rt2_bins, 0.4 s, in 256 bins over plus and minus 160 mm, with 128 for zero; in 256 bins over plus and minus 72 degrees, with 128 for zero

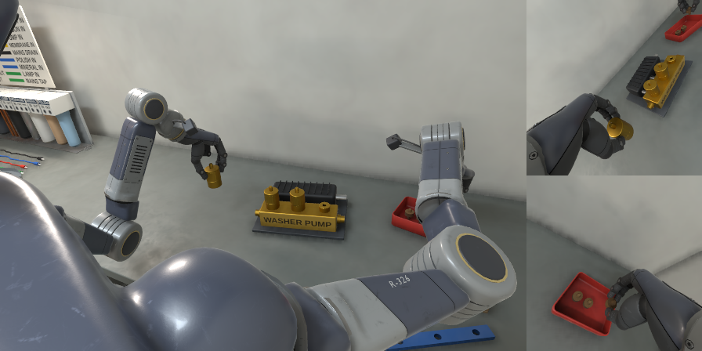R 752 -280 86, 0 0 -100, 98 -17 0, 15, tips 15 32 124, 23 62 126, 6 62 125, -10 43 56, -22 42 51. L 532 222 177, 0 0 -100, -99 17 0, 30, tips 15 -24 124, 24 -70 125, 6 -69 125, -10 -43 56, -22 -42 51. Base. Camera -1 -334 594, 69 51 -51, 54 -84 -11

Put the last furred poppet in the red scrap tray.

0 128 128 124 128 128 128 255 128 128 128 128 128 128 128 128 128 128 128 128 128 128 128 128 128 128 128 128 128 214 127 128 129 128 128 128 128 127 128 128 128 128 128 128 128 128 128 128
